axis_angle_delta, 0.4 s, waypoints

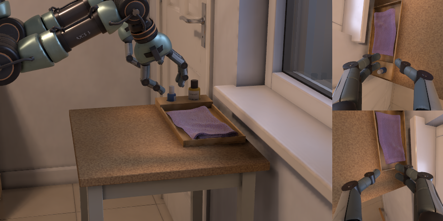R 605 -126 162, 42 26 -87, 90 -3 43, 33, tips 0 -25 145, 12 24 146, -12 24 146. L 597 119 163, 44 -33 -84, -90 -11 -42, 31, tips 0 25 145, 12 -24 147, -12 -24 147. Base. Camera 370 -1435 510, 16 94 -30, 99 -17 0

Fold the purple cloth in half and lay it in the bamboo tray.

right position: -0.1 0.0 0.1; gripper: 3.2; thumb: 0.0 0.0 0.0; index: 0.0 0.0 0.0; middle: 0.0 0.0 0.0
left position: 0.0 0.0 0.0; gripper: 3.2; thumb: 0.0 0.0 0.0; index: 0.0 0.0 0.0; middle: 0.0 0.0 0.0
base: 0.0 0.0 0.0
